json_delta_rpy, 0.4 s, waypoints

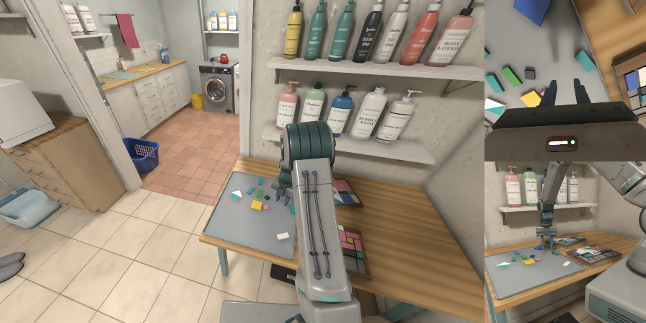R 581 -7 59, 0 0 -100, -60 -80 0, 33. Base. Camera 9 154 749, 78 4 -62, 5 -100 0

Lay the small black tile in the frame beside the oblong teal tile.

{"arm": {"position": {"x": 58.5, "y": 60.1, "z": -18.5}, "rotation": {"roll": -0.2, "pitch": -0.3, "yaw": -9.1}}, "base": {"forward": -0.1, "left": 0.0, "turn_left": 0.0}}
